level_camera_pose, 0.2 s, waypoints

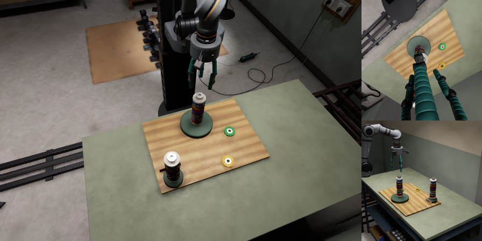R 83 594 586, 0 100 0, 90 0 43, 71. Base. Camera 914, 0 83 56, 100 0 0
R521649396500600500590500543071 B500500500

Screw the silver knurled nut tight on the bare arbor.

R520641401500600500590500543071
